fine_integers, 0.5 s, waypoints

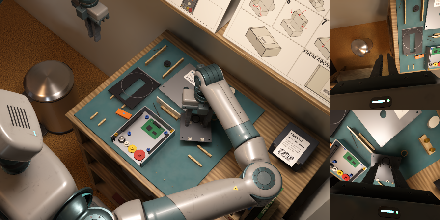R 591 -153 66, -5 2 -100, 64 -77 -5, 51. L 557 299 186, 0 0 -100, 1 -100 0, 17. Base. Camera -27 -510 1331, 40 32 -86, 67 -74 3
59069,-15255,6638,-29198,-10580,684,5142,55748,29946,18556,-31413,-84,-23,1700,0,0,0

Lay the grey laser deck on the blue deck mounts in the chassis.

53386,-10809,8395,-20034,-24080,537,4112,55750,29956,18602,-31412,-83,-33,1700,0,2,1
